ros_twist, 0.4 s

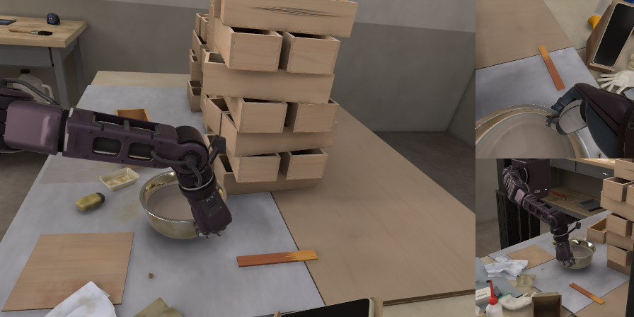R 660 -272 64, -4 56 -83, 55 -68 -49, 0, tips 12 31 104, 17 41 105, 5 45 106, -12 41 104, -23 39 92. Camera 563 -776 512, 23 84 -50, 97 -21 10

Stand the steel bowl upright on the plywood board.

twist: {linear: {x: 0.001, y: -0.001, z: 0.034}, angular: {x: 0.02, y: 0.01, z: 0.00}}
gripper: {position: 0.000}
thumb: {thumb_x: 0.000, thumb_y: 0.000, thumb_z: 0.000}
index: {index_x: 0.000, index_y: 0.000, index_z: 0.000}
middle: {middle_x: 0.000, middle_y: 0.000, middle_z: 0.000}
ring: {ring_x: 0.000, ring_y: 0.000, ring_z: 0.000}
little: {little_x: 0.000, little_y: 0.000, little_z: 0.000}
